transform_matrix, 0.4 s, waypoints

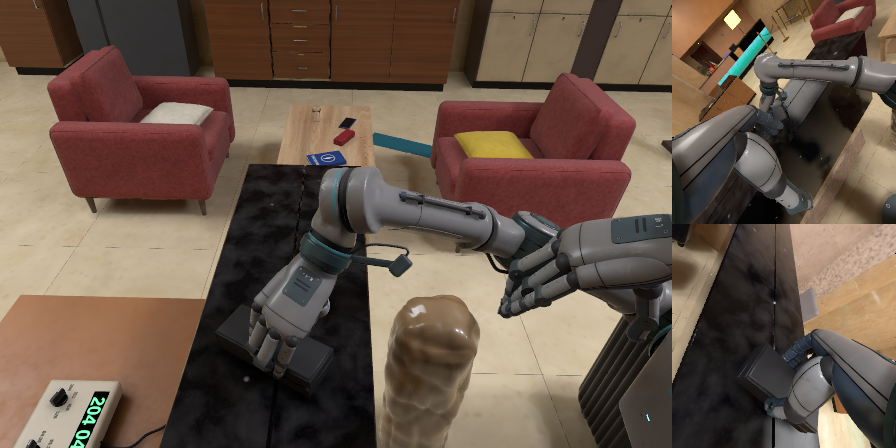R 665 42 37, 21 -10 -97, 36 93 -1, 54, tips 14 13 123, 21 81 123, 5 82 123, -13 80 119, -28 73 108. L 368 67 210, 0 0 -100, -97 24 0, 93, tips 15 10 122, 21 -103 119, 4 -105 123, -13 -106 119, -28 -102 98. Camera 544 406 550, 13 -77 -62, -98 -18 2
right matrix: -0.910 0.358 0.211 0.665 0.345 0.934 -0.096 0.042 -0.231 -0.015 -0.973 0.037; gripper: 0.054; thumb: 0.014 0.013 0.123; index: 0.021 0.081 0.123; middle: 0.005 0.082 0.123; ring: -0.013 0.080 0.119; little: -0.028 0.073 0.108
left matrix: -0.244 -0.970 0.000 0.368 -0.970 0.244 -0.001 0.067 0.001 0.000 -1.000 0.210; gripper: 0.093; thumb: 0.015 0.010 0.122; index: 0.021 -0.103 0.119; middle: 0.004 -0.105 0.123; ring: -0.013 -0.106 0.119; little: -0.028 -0.102 0.098

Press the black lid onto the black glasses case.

right matrix: -0.910 0.358 0.209 0.665 0.344 0.934 -0.099 0.042 -0.231 -0.018 -0.973 0.045; gripper: 0.039; thumb: 0.018 0.051 0.109; index: 0.020 0.051 0.118; middle: 0.005 0.068 0.120; ring: -0.012 0.076 0.119
